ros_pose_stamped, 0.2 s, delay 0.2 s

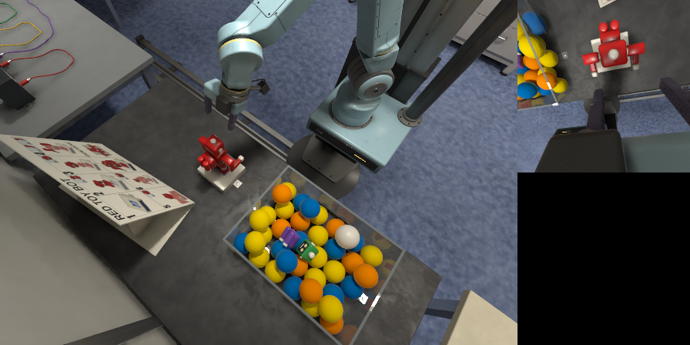R 506 -182 239, 30 0 -95, 1 -100 0, 72. Base. Camera 747 112 763, -32 -26 -91, -64 77 1
pose: {position: {x: 0.5063, y: -0.1820, z: 0.2389}, orientation: {x: -0.989, y: -0.003, z: -0.150, w: 0.002}}
gripper: {position: 0.0718}
base: {forward: 0.0000, left: 0.0000, turn_left: 0.000}

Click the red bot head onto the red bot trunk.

pose: {position: {x: 0.4450, y: -0.1836, z: 0.2698}, orientation: {x: -0.992, y: -0.002, z: -0.128, w: 0.001}}
gripper: {position: 0.0720}
base: {forward: 0.0000, left: -0.0001, turn_left: 0.000}
